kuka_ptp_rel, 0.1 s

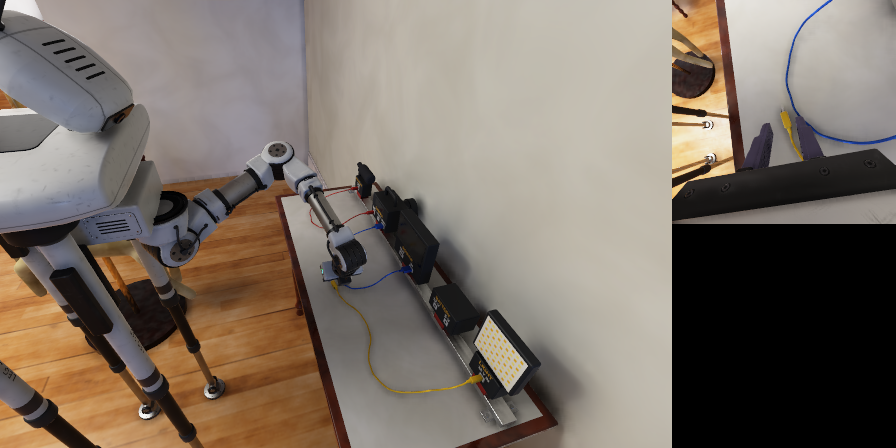R joints -35 107 104 115 -94 -101 -167, 660 -38 66, 0 52 -86, 100 1 0, 33. Torso joints 590. Base. Camera 459 -693 805, 23 75 -62, 96 -28 2

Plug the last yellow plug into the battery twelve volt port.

PTP_REL {A1 -0.44, A2 -0.64, A3 0.56, A4 0.26, A5 0.87, A6 0.65, A7 -0.02}
GRIP(24.8)
